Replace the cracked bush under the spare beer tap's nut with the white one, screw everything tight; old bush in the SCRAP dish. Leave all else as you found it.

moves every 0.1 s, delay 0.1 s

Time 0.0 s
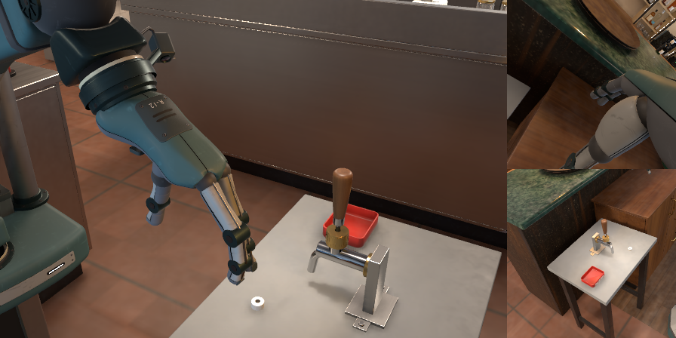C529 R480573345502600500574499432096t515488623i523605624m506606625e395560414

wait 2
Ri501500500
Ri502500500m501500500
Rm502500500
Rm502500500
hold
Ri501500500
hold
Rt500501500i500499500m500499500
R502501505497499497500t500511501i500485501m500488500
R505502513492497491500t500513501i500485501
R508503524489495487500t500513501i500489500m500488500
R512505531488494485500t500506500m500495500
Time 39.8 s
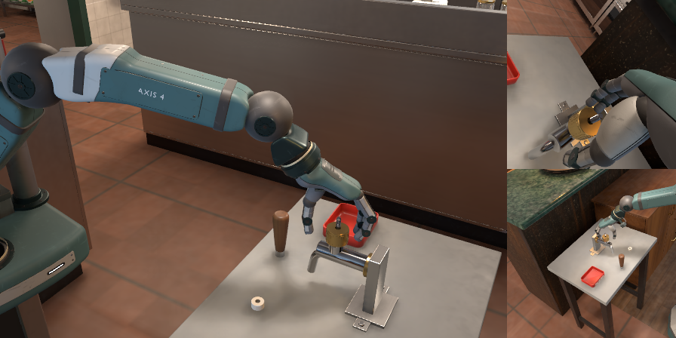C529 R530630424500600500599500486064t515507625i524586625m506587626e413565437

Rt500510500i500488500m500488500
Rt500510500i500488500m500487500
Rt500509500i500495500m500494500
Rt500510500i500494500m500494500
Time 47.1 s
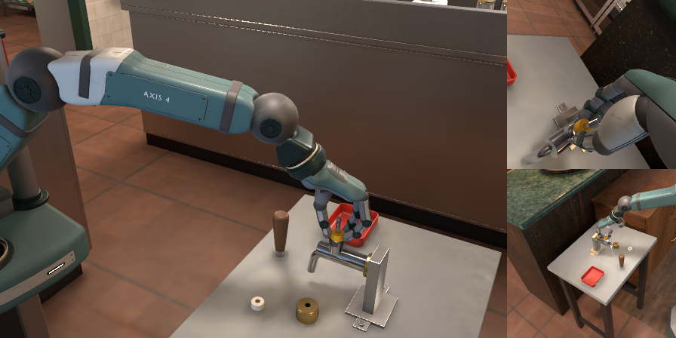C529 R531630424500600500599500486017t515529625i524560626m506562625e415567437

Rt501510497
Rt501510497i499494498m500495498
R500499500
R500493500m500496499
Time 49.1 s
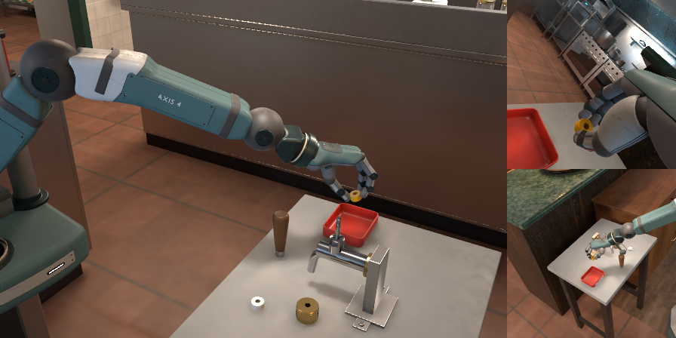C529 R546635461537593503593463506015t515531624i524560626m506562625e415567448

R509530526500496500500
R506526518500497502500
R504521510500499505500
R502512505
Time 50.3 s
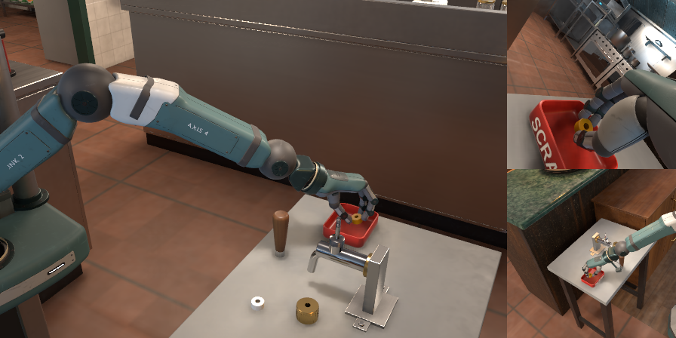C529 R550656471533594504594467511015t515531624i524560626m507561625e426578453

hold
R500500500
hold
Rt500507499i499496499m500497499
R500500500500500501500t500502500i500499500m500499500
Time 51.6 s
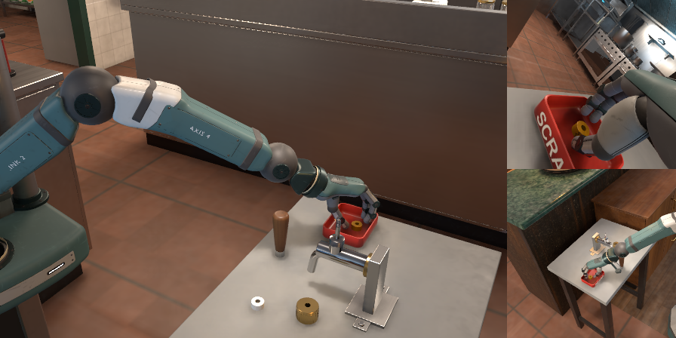C529 R550658471532595504594468512030t514524624i524569626m507569625e427579453

R496471497501500493500t501486499
R492466493501501496500t500494500
R486466485500502500500
R479469477500503501500
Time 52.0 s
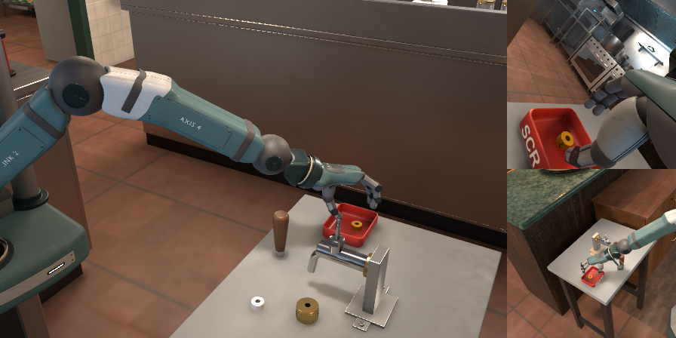C529 R548649470538592504592462511060t515508624i524583626m507583625e423574452

R471473469500504502500t500501500
R467477464500505502500
R466481462500506502500
R465485461500506502500
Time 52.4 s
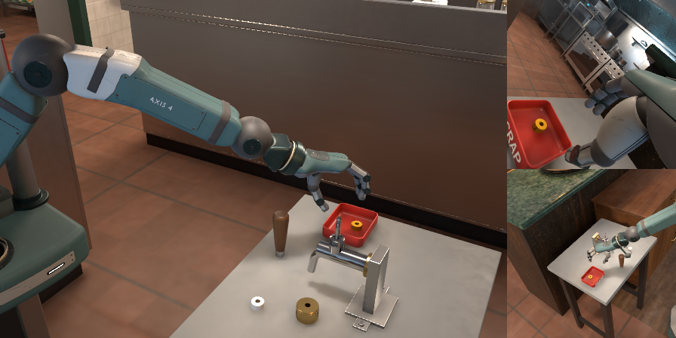C529 R538637459537593502593463506059t515510624i524584626m507584625e411563448

R464489460500506502500
R463493460500507503500
R463497459500507503500
R463501459500508502500
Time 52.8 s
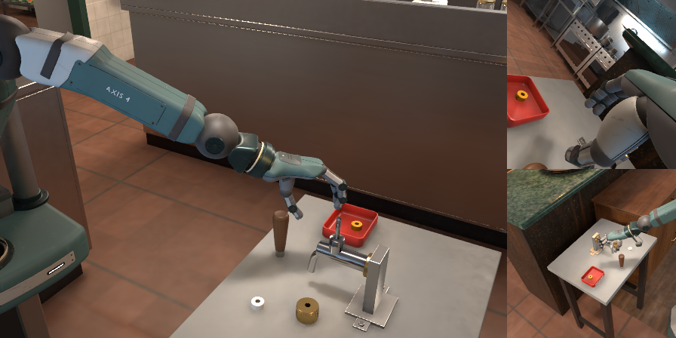C529 R523632444535594499594465497059t515510624i524584626m507584625e398555444

R463506459500508502500
R464512460500508502500
R467520462500508504500
R471529466500507506500
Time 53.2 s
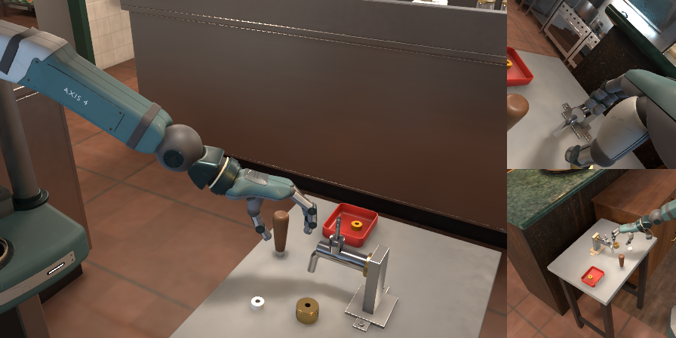C529 R508634428533594496593467486059t515510624i524584626m507584625e387551441

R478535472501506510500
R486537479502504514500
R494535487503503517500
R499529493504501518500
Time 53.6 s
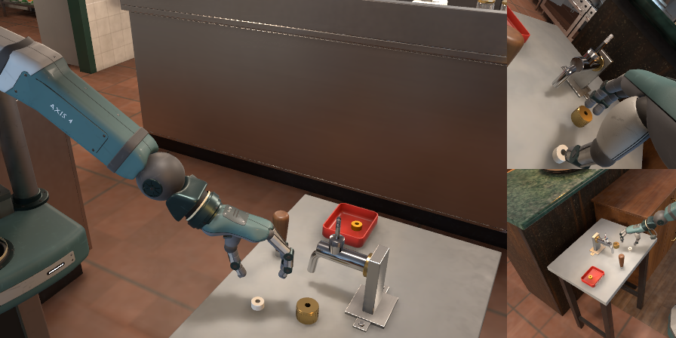C529 R498648417520598495595479478059t515510624i524584626m507584625e388552438

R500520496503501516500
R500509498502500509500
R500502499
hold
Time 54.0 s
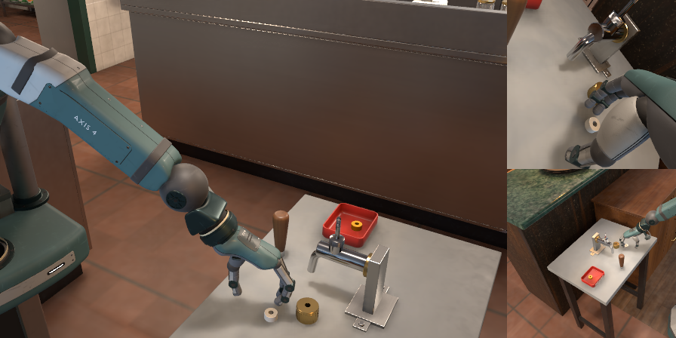C529 R497657416500600500597500476059t515510624i524584626m507584625e396555436

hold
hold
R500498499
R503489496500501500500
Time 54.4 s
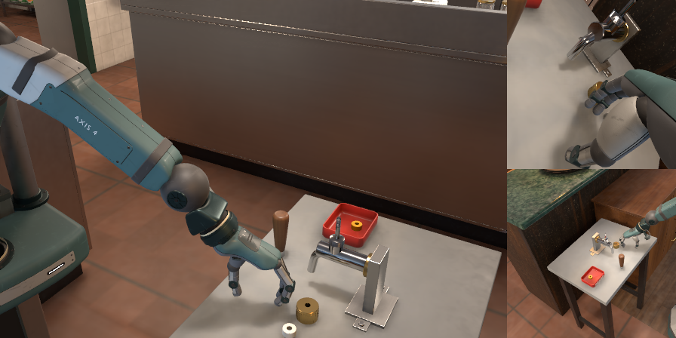C529 R497656416500600500597500477059t515510624i524584626m507584625e396555436

R507479491
R515478482500503500500
R522485473500504500500
R525501470500505500500
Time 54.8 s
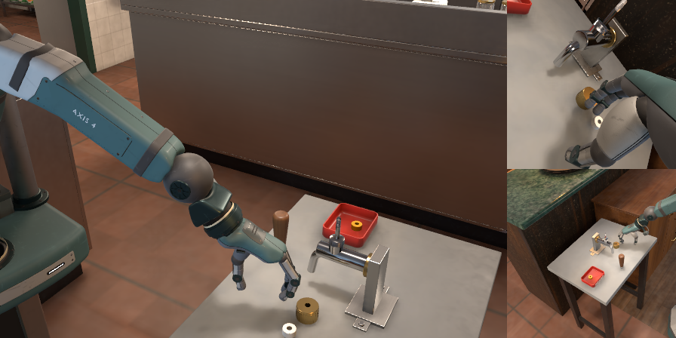C529 R500650412500600500597500475059t515510624i524584626m507584625e396555435

R522513472500504500500
R514519481
R507519489
R502513496500501499500
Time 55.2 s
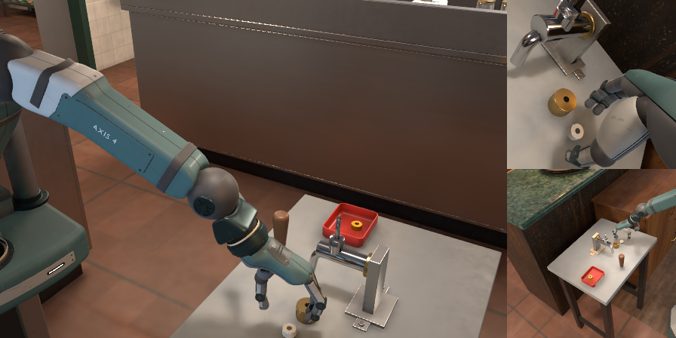C529 R508653401499600500595501469059t515510624i524584626m507584625e405561431

hold
hold
hold
R501505498t500512500i500489500m500488500
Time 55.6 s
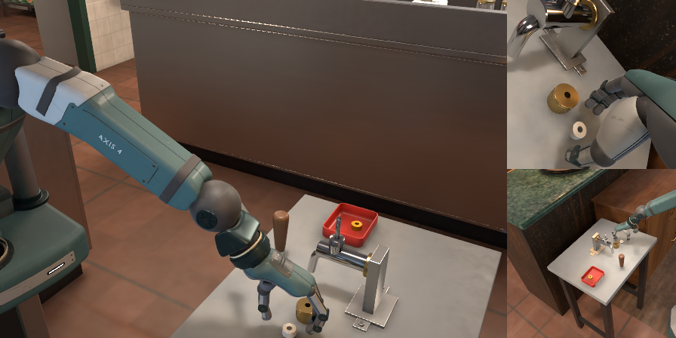C529 R509657400500600500595500469059t515510624i524584626m507584625e407562430

R502511497
R501512498t500512500i500488500m500488500
R500508499t500510500i500486500m500488500
R500504500t500509500i500486500m500488500
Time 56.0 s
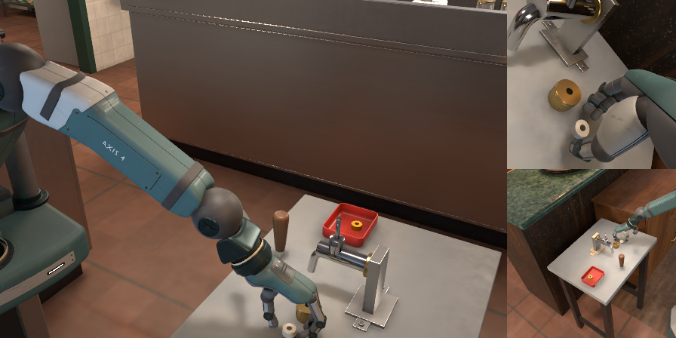C529 R509660400500600500595500468037t515521624i524573626m507572625e408563429

Rt500510500i500493499m500495500
Rt500506500i499495499m500495500
Rt500502499i499496499m499498499
Rt501504498i499494499m499495498
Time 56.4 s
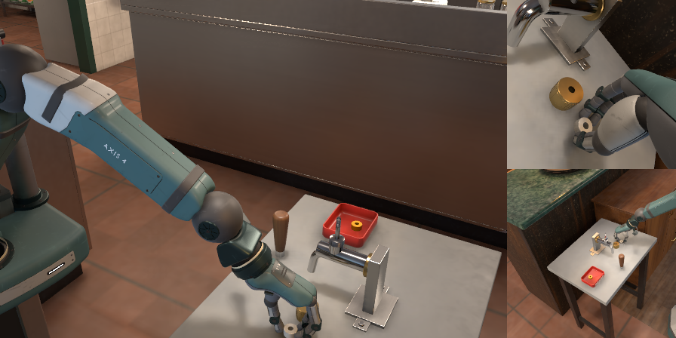C529 R509661400500600500595500468018t515530625i524562626m507563626e409563429

Rt501508497i499493498m499495497
Rt501509497i499495498m500496498
Rt501510498i499494499m500496499
R500498500
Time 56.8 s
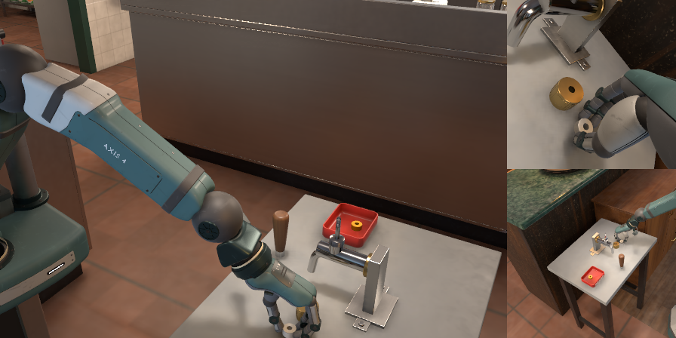C529 R509661400500600500595500468016t515529624i524559625m506560624e409563429

R500492500t501510498
R500483500i499494498
R501472502
R503464504500499500500
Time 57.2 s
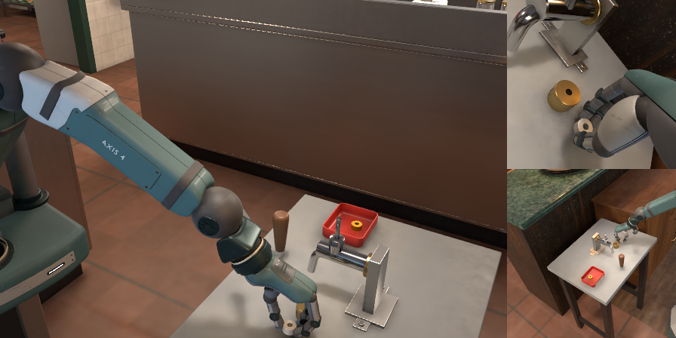C529 R509658400500600500595500468015t515530624i524559626m506560625e407563429

R507457508500498500500
R511453512500497500500
R515451517500496500500
R518452520500495500500
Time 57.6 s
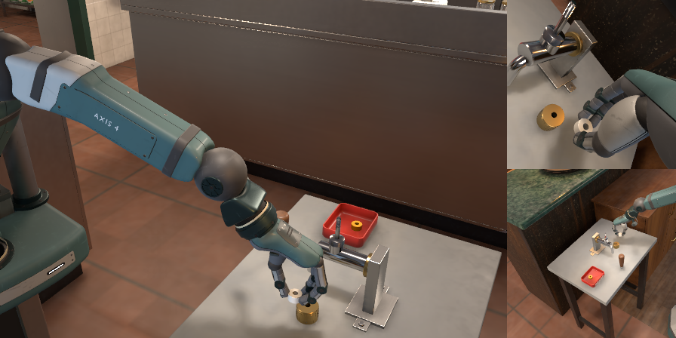C529 R512641403500600500596500471015t515530624i524559626m506560625e404560432

R520455524500495500500
R522458526500495500500
R524463529500495500500
R525470529500495500500
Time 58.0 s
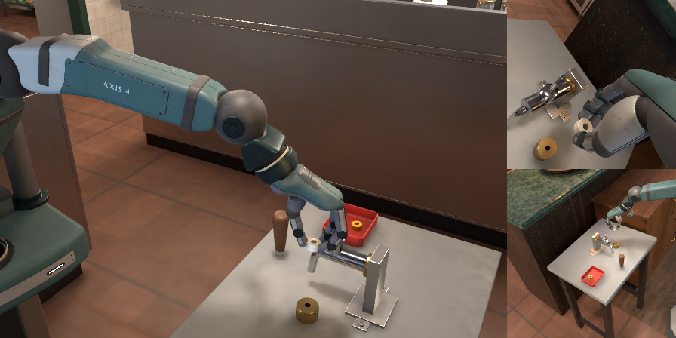C529 R520623412500600500597500478015t515530624i524559626m506560625e405560434

R523482527500495500500
R519493523500496500500
R512504515500497500500
R507511509
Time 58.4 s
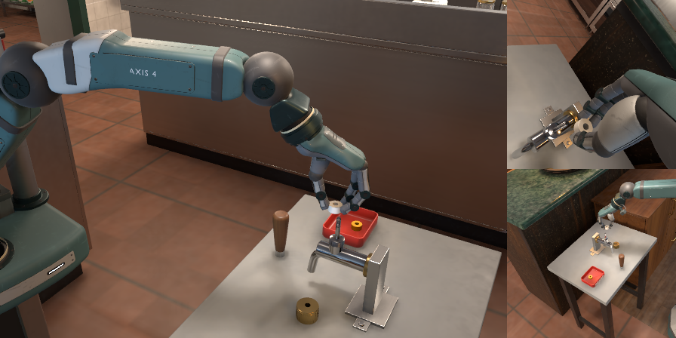C529 R529614422499600500599501484015t515530624i524559626m506560625e413565436

R503509504
hold
R500500500500500499500
hold
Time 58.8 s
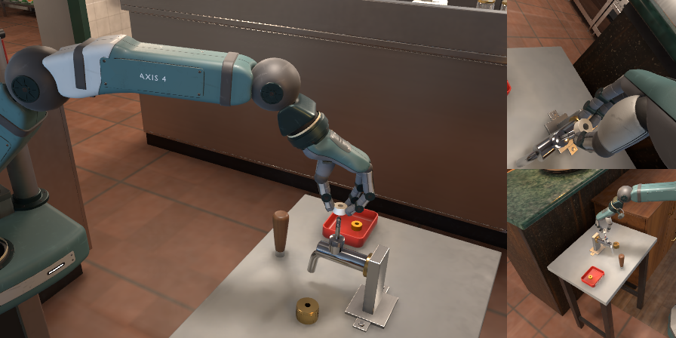C529 R531617424499600500599501486015t515530624i524559626m506560625e414566437

hold
R499504499
R499507499
R499508499
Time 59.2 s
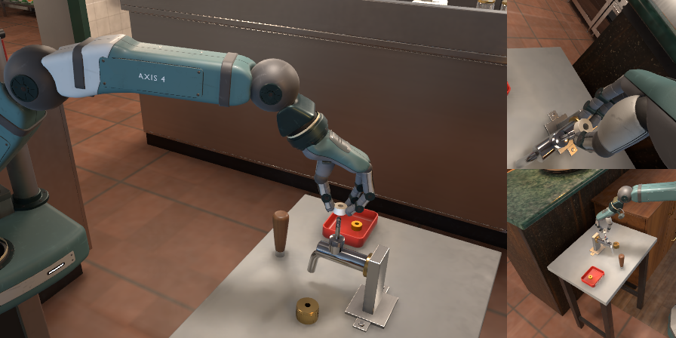C529 R531618424500600500599500486015t515530624i524559626m506560625e414566437

R499507500
R500507500
R500508500
R500511500
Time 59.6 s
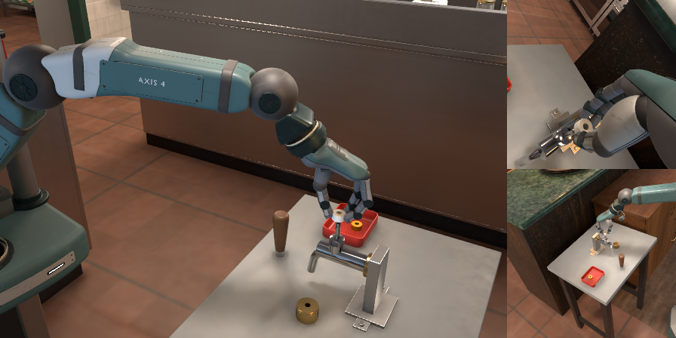C529 R531621424500600500599500486015t515530624i524559626m506560625e414566437

R499514500
R500516500
R500516500
R500514499
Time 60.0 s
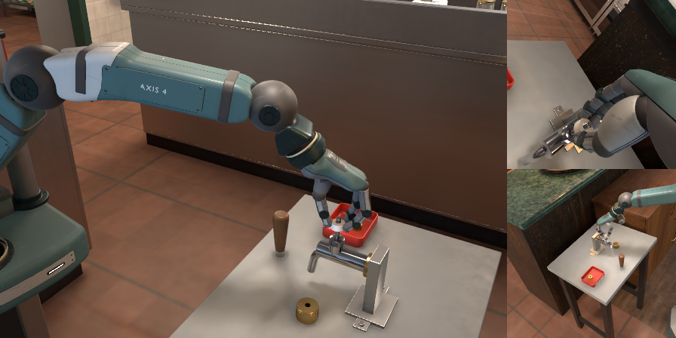C529 R531626424500600500599500486015t515530624i524559626m506560625e414566437

R500509499
R500505500
R499502500
hold
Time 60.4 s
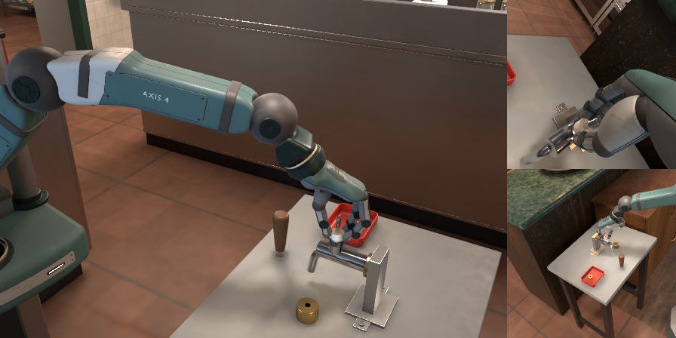C529 R531630424500600500599500486015t515530624i524559626m506560625e415567437

hold
Rt501507498i499495498m500497499
R500500500500500499500t500502500i500498500m500499500
Rt500499500i500501500m500501500
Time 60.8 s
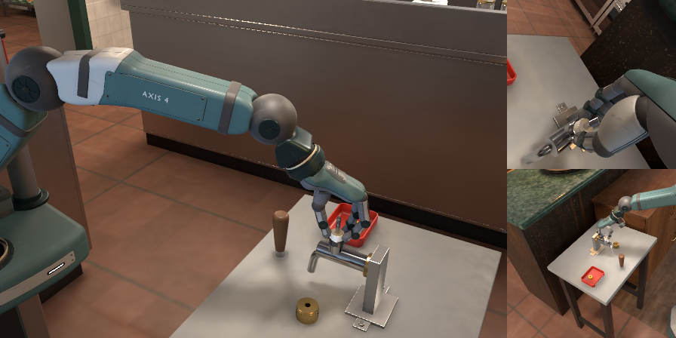C529 R531631424500600500599500486016t515529624i524559626m506561625e415566437

R500500500500500499500t500497500i500503500m500503500
Rt500495500i500505500m500505500
Rt501483499i500519499m500517499
Rt500487500i500518500m500516500
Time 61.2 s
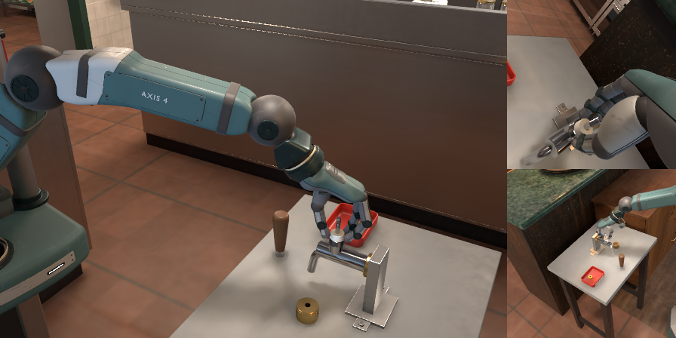C529 R531631424501600500599499486024t515525624i524563626m506565625e414566437

Rt500492500
hold
hold
R499487500500500497500t500498500i499503500m500503500
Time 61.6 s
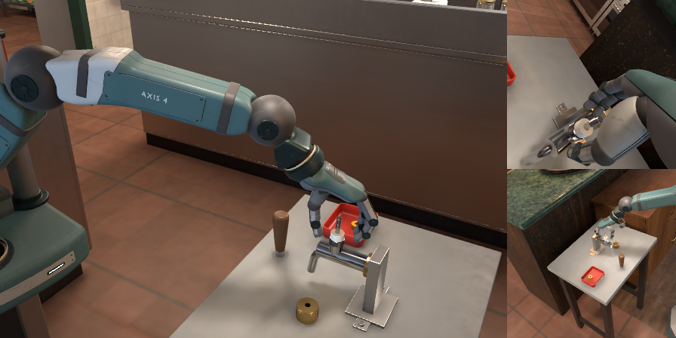C529 R531631424501600500599499486051t515514624i524579626m506579625e414566437

R498475500499500493500t500488500i499512500m500512500
R496467500498500488500
R495469499498500484500
R493479495498501482500
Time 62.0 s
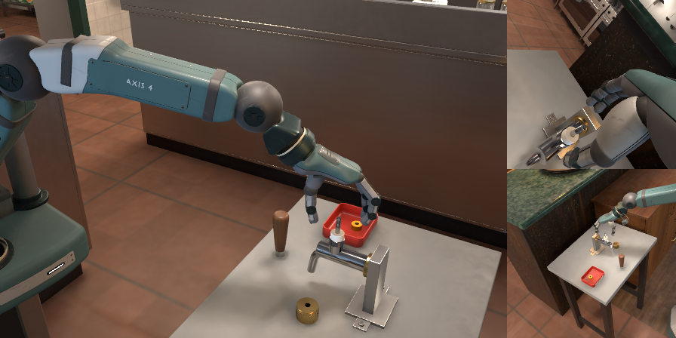C529 R530621424513599498598487486071t515504625i523590626m506590625e409562438

R489492491498502483500
R487508488498502488500
R487521487499502493500
R487534485499503497500
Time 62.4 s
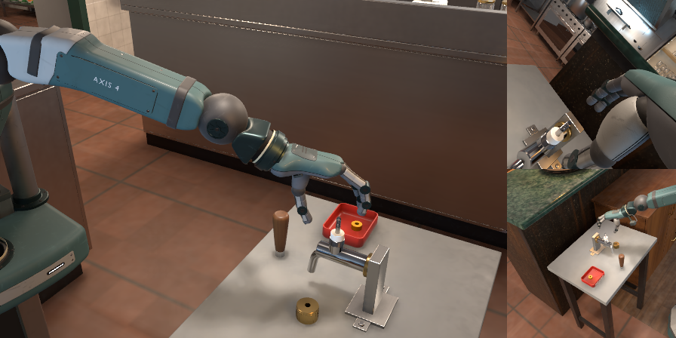C529 R527619420533594494593466484074t515502624i523591626m506591625e399556438

R486541483500503501500
R486545482501503506500
R488546483502503511500
R491544485503503515500
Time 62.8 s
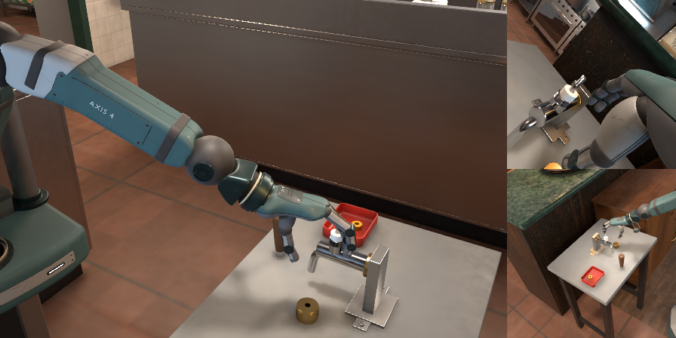C529 R521636414530595493593469480074t515502624i523591626m506591625e399557437

R494538487504503517500
R496530491504502518500
R499523494504501517500
R500513496502500511500
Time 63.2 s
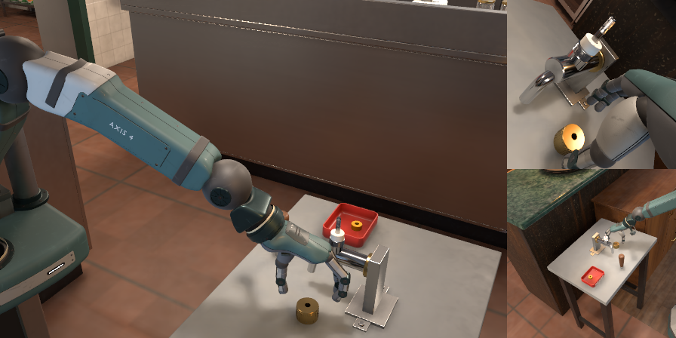C529 R518651410506600498597493476074t515502624i523591626m506591625e407562433

R500505498501500504500
hold
hold
R500507500t500506500i500496500m500494500
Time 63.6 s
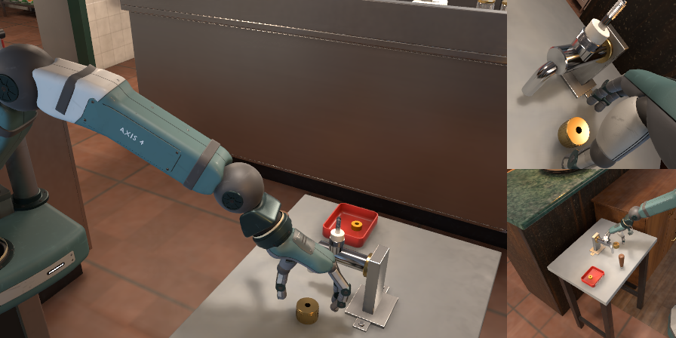C529 R518653409500600500597500476074t515502624i523591626m506591625e411564432

R500515500t500512500i500490500m500488500
R500517500t500512500m500488500
R500513500t500511500i500490500m500488500
R500506500t500510500i500490500m500488500
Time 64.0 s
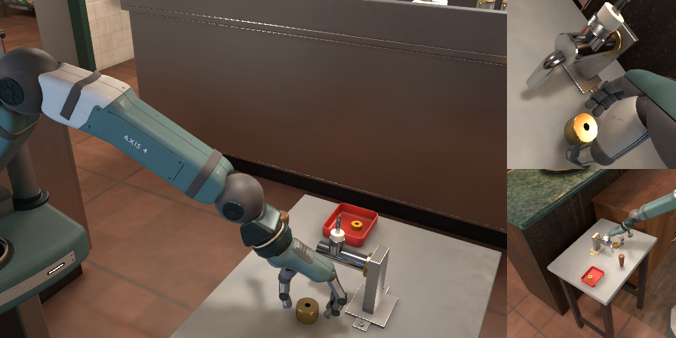C529 R518658409500600500597500476053t515513624i523582626m506579625e412565432

R500502500t500509500i500488500m500489500
Rt500509500m500495500
Rt500499500i500493500m500496500
Rt500501499i500498499m500498499
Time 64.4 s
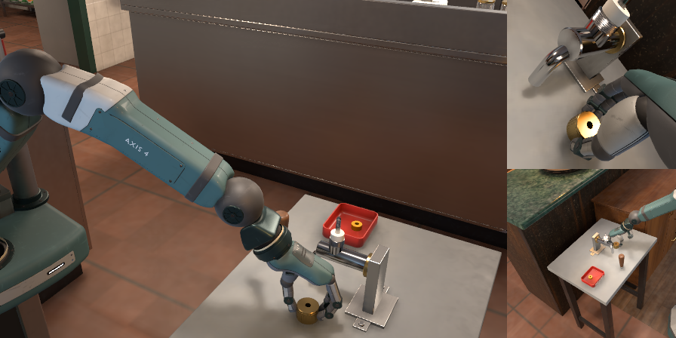C529 R518659409500600500597500476033t515522625i523570626m506569626e413566432

Rt501506498i500497498m500495498
Rt501510498i500498499
Rt501510499i500497500m500495499
R500498500i500496500
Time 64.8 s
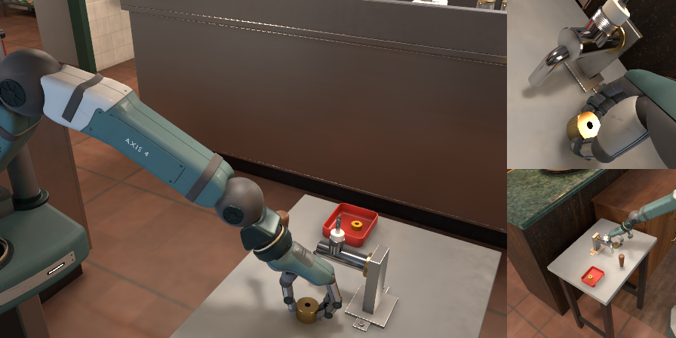C529 R518659409500600500597500476032t515522624i524569625m506568625e413566432

R500492500
R500483500
R500474501
R501466501
